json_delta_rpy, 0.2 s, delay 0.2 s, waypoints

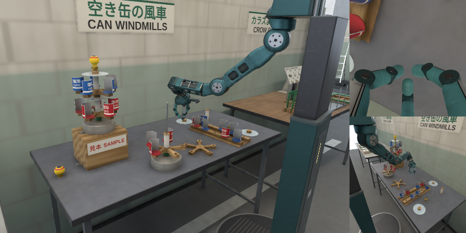R 592 35 135, 11 -12 -99, 11 99 -11, 15, tips 0 -16 152, 14 8 152, -14 8 153. Base. Camera -387 1195 643, 63 -71 -32, -74 -67 2

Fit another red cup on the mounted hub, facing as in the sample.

{"arm": {"position": {"x": 15.5, "y": -121.1, "z": -20.0}, "rotation": {"roll": 1.0, "pitch": -18.9, "yaw": -23.5}, "thumb": {"thumb_x": 0.0, "thumb_y": 0.4, "thumb_z": 0.0}, "index": {"index_x": 0.2, "index_y": -0.2, "index_z": 0.0}, "middle": {"middle_x": 0.4, "middle_y": -0.1, "middle_z": -0.8}}, "base": {"forward": 0.3, "left": 0.0, "turn_left": 0.0}}
